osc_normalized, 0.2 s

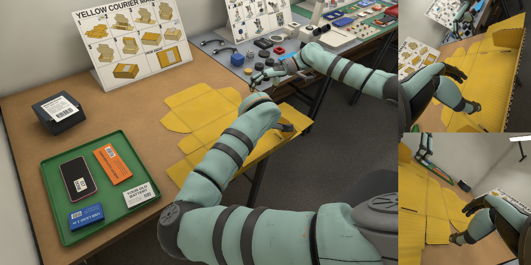R 620 -161 65, 10 43 -90, 48 77 42, 52, tips 12 7 104, 18 72 105, 4 72 105. L 470 46 88, 0 0 -100, -86 51 0, 58, tips 12 -4 104, 18 -75 106, 3 -75 105. Base. Camera 117 458 647, 57 -40 -72, -57 -82 0

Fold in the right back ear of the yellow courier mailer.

[0.009, -0.037, -0.104, 0.111, 0.008, 0.010, -0.51, 0.000, 0.000, 0.000, 0.000, 0.000, 0.000, 0.000, 0.000, 0.000, 0.007, -0.025, -0.186, 0.002, 0.000, 0.054, -1.00, 0.000, 0.066, -0.006, 0.000, -0.049, -0.006, 0.000, -0.067, 0.000, 0.000, 0.000, 0.000]
